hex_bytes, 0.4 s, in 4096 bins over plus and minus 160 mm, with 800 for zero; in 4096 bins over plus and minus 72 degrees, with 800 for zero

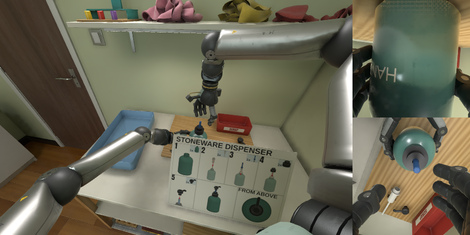R 133 373 480, 2 100 2, -37 -1 93, 59, tips 0 -42 145, 23 35 146, 0 35 147, -23 35 146. L 115 537 481, 86 43 28, -31 1 95, 87, tips 0 55 145, 23 -50 146, 0 -50 147, -23 -49 146. Base. Head -20 38. Camera 624, 0 62 79, 100 0 0

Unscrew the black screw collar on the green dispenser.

8AA86A80381280E83C90B8008258048008027FC8008077FE8008027FC8008008008008008006D5800800800800800800800800800800800800800800800800800
